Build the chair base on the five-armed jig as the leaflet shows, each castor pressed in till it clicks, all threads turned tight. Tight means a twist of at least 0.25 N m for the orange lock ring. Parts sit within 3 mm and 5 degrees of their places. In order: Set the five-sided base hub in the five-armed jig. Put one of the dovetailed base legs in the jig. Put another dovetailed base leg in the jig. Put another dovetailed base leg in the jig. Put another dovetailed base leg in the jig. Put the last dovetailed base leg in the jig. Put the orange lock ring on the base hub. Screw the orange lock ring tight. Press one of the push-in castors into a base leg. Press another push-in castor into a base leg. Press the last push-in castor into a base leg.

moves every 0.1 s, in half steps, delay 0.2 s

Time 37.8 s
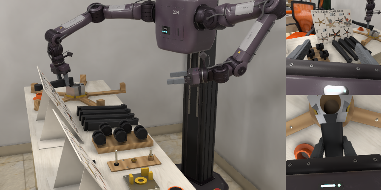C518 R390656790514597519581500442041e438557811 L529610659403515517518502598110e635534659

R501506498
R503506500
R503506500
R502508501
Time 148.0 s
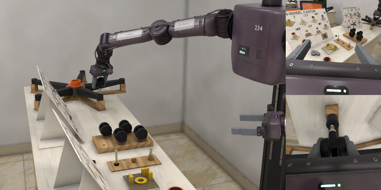C518 R442648754479593529419500442050e523567699 L572610530410515541542502591110e675534504

hold
hold
R503498500
R502500501
R502500501
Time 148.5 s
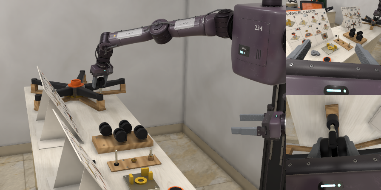C518 R442648754479593529419500442050e523566700 L572610530410515541542502591110e675534504

R500500500
R500502500499500502500
R503506500
R504506501e502502504
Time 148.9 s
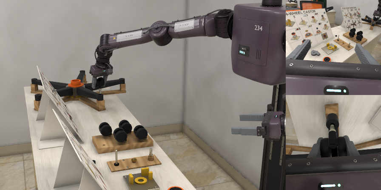C518 R442649754479593529419500442050e523568698 L572610530410515541542502591110e675534504

R503506500e502500504
R504506498e503500503
R504508498e502502501
R504508498e501506498
